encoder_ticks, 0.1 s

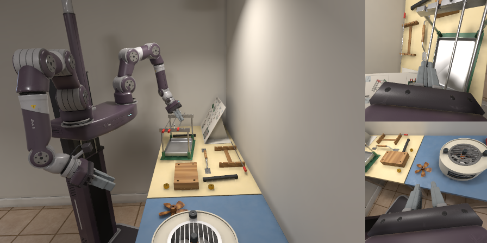R joints 64 24 53 91 -112 -53 -167, 330 -359 219, 58 49 -64, 65 -76 0, 26. L joints 64 19 49 103 85 39 -49, 317 399 217, 59 -21 -78, -81 -19 -56, 4. Torso joints 854. Base. Camera 800 -876 631, -33 89 -30, 94 33 -5
2773,2324,2655,3089,771,1441,150,26,2778,2264,2606,3226,3020,2487,1487,4,854,0,0,2048

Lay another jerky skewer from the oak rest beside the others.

2773,2324,2655,3089,771,1441,149,26,2778,2269,2612,3219,3025,2487,1479,0,854,0,0,2048
